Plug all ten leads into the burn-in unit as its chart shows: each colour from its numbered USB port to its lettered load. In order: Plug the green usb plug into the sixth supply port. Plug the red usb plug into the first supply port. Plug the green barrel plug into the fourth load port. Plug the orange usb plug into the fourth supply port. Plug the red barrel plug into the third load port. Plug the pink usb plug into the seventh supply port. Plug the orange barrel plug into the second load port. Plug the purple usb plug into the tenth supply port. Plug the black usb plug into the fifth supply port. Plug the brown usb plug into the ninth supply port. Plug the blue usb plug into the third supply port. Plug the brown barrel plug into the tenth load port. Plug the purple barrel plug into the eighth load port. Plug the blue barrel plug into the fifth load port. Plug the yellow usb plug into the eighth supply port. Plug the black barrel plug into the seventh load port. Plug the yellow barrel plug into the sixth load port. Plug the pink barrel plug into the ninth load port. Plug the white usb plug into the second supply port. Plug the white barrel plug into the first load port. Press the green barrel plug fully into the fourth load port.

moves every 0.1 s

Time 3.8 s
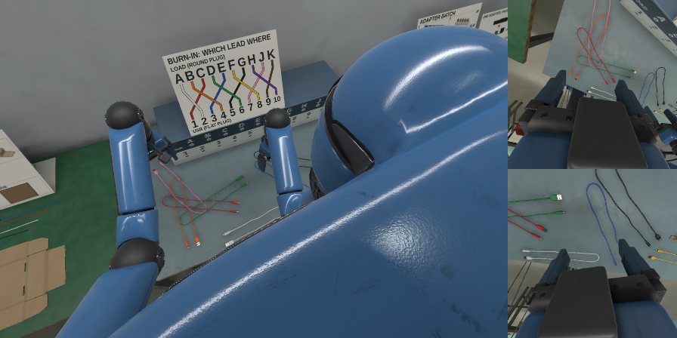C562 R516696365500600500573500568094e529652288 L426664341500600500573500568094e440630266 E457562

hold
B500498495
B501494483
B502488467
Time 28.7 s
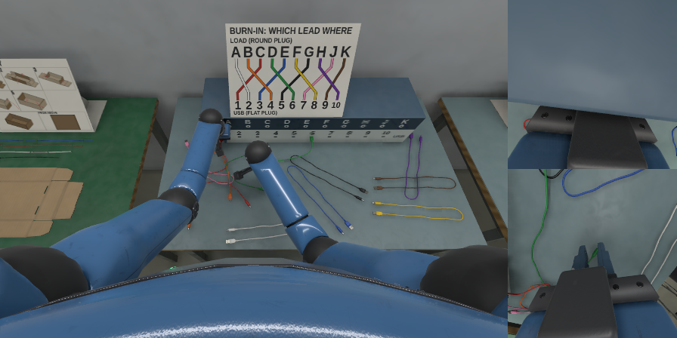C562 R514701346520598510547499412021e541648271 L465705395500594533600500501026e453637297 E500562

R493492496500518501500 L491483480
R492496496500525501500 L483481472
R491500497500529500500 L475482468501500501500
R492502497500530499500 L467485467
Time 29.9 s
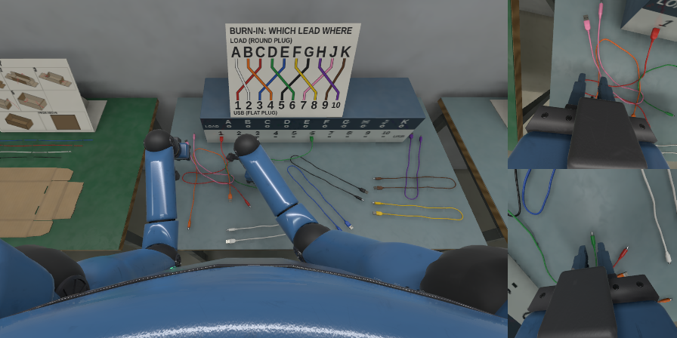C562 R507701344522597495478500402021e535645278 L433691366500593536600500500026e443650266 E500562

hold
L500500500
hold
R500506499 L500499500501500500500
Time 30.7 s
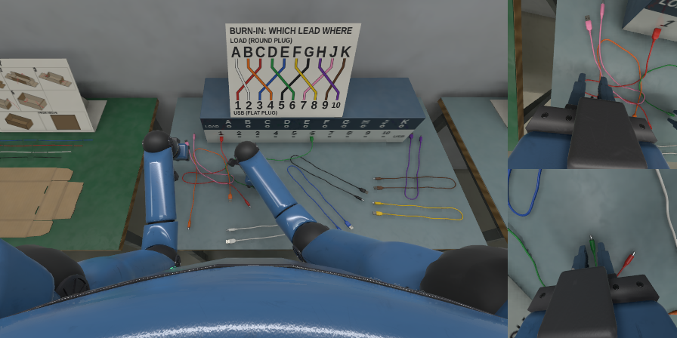C562 R507711343523597494477500403021e535644279 L433691365500593536600500500026e443650266 E500562

R500513500
R500509499 L500500499
R500506499
R500504500
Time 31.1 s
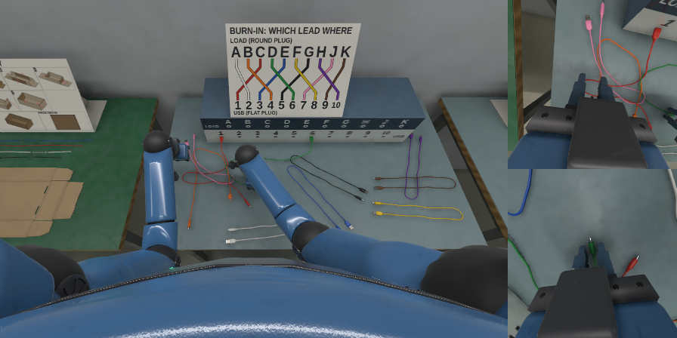C562 R507715343522597495477500403021e535644279 L433691365500593536600500500026e443650266 E500562

hold
hold
hold
R500502500500500500479
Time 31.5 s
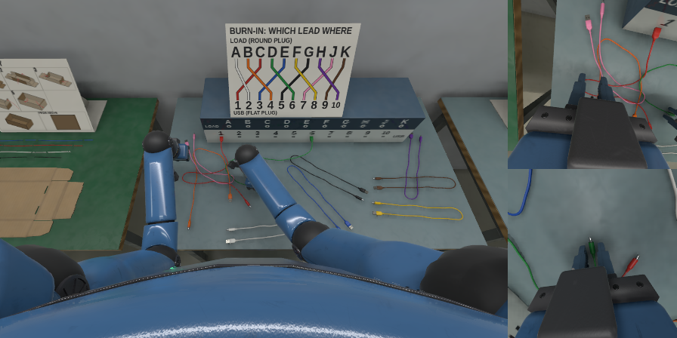C562 R507715344522597495477500403021e535644279 L433691365500593537600500500026e443650266 E500562

hold
hold
hold
hold
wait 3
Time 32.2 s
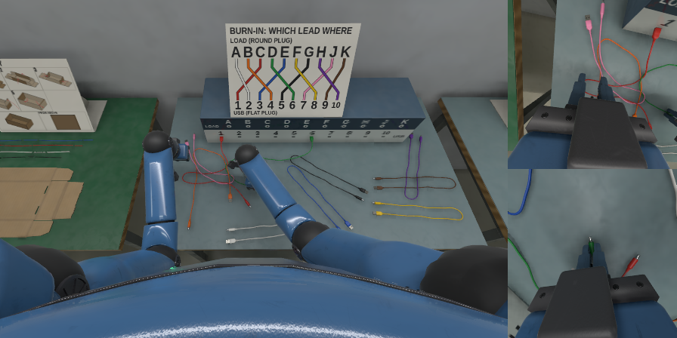C562 R507715344522597495477500403008e535644279 L433691365500593537600500500026e443650266 E500562

R502492501 L509498495500500500495
R503480503500499500500 L519496489499501501500
R506471507500492502500 L526496485498509503500
R510469510499484503500 L528497484496517505500
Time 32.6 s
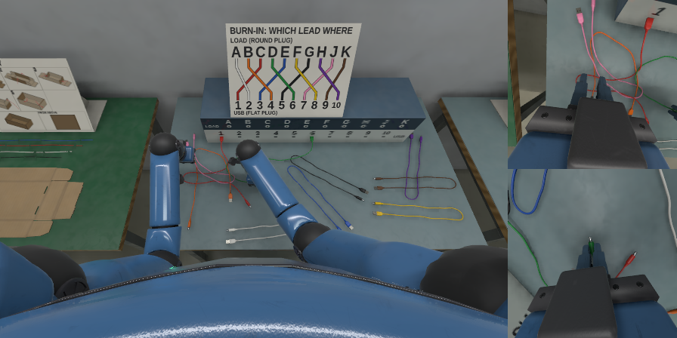C562 R508707345521598496482500402008e536645278 L440690361500594535600502495021e445651262 E500562

R512471513499477503500 L525499485495523507500
R512475515499473503500 L521500488494526507500
R512479516499472503500 L519500489494528506500
R513481518499472502500 L519500489494528505500
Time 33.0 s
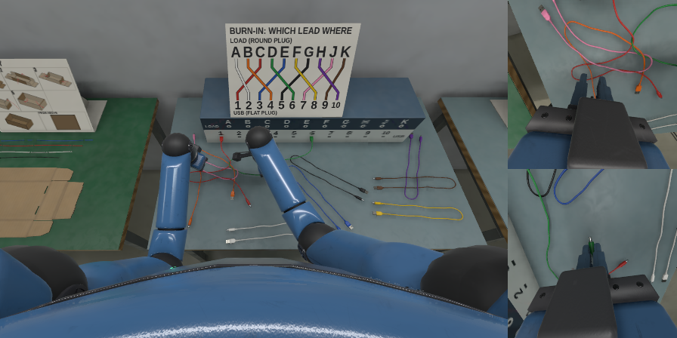C562 R514696351516599502520498402008e539645279 L449690356502596527590510457021e446651262 E500562

R514482519500472502500 L520500489494528505500
R514483519501472502500 L519500489494528505500
R514484520501471501500 L519500488495528504500
R514485522501471501500 L519501488495528503500
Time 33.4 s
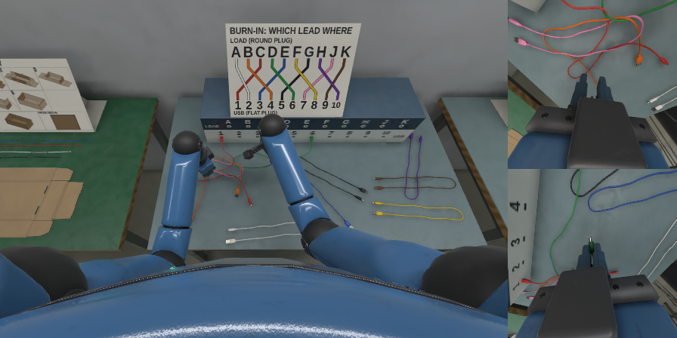C562 R520689360511599508559500420008e541645281 L458690351504598517563511423021e447651263 E500562

R514488523501472500500 L519501488495528502500
R514490524502472500500 L519501489495528501500
R514492525503472499500 L519502489495528501500
R513494525503472499500 L519502489496528501500
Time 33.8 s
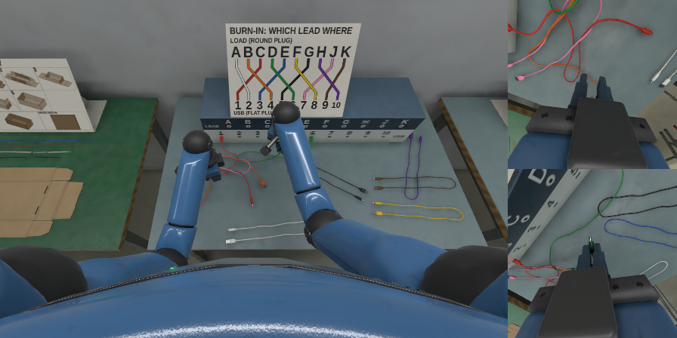C562 R525684369507599514585502447008e543643286 L466691346507599509529506405021e449650264 E500562

R512497526503471498500 L519501489496528500500
R511499527504472498500 L519502488496528499500
R509504527503476498500 L519503488496528498500
R506507527503481498500 L519503489496528497500
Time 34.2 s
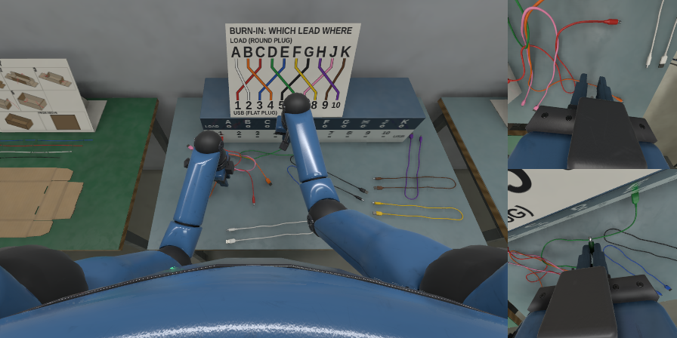C562 R530684383501598521600500491008e545639293 L475692340509600498481500402021e450650266 E500562

R504508523502490499500 L519503489496528497500
R502508517501497500500 L519504489497528497500
R501504509 L519505489497528495500
L518506488497528495500
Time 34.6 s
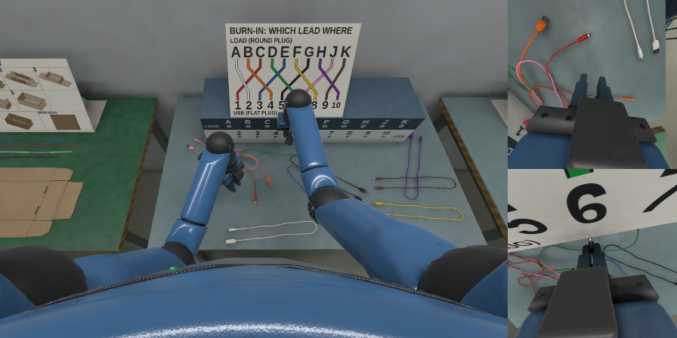C562 R532688390500597523600500500008e545636298 L484694336511599488441497419021e452649267 E500562

L519508488497525495500
R500500499 L520511488498520495500
L516514491499512497500
L510515494
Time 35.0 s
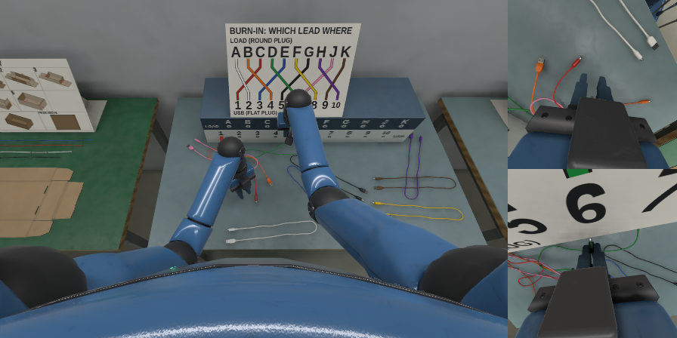C562 R532688390500597523600500500008e545636298 L491699331513597482420499441021e454649268 E500562

L504509497
hold
hold
hold
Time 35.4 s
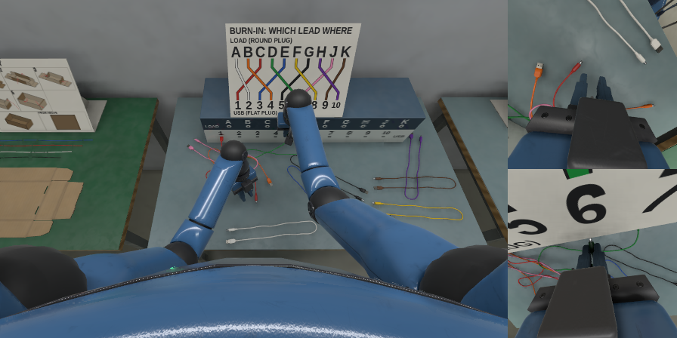C562 R532688390500597523600500500008e545636298 L493701330513597482419499441021e454649267 E500562

hold
R500499501500499500500
R500499503
R500499505
R500500505
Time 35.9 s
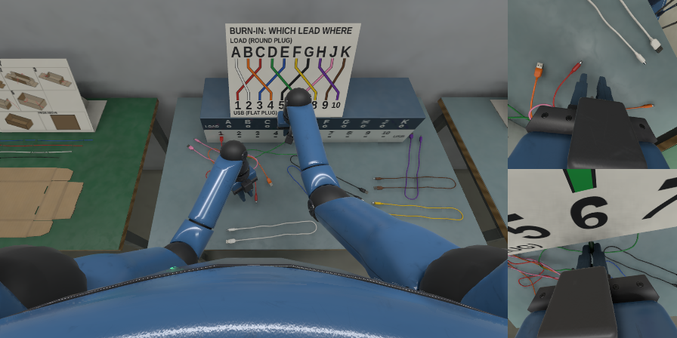C562 R532687392500597523600500501008e545635299 L492701330513597482420499441021e454649267 E500562

R500500504
R500499505
R500499505
R500499506
